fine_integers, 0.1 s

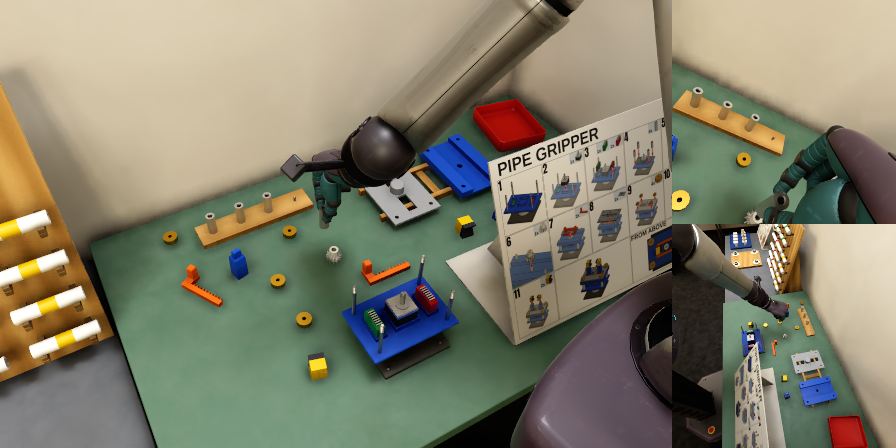R 571 45 157, 5 10 -99, 94 -34 1, 3, tips 16 34 125, 16 59 125, 7 46 63, -10 43 56, -22 42 51. Camera 64 433 807, 53 -43 -73, -63 -78 0
57065,4535,15657,-25248,-17671,-1500,310,1595,3432,12476,1647,5934,12529,666,4551,6252,-1009,4323,5585,-2204,4218,5096

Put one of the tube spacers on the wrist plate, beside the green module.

49982,6864,16914,-25696,-16989,-1358,0,1717,4423,12207,1710,5093,12249,665,4552,6241,-1020,4341,5566,-2168,4225,5107
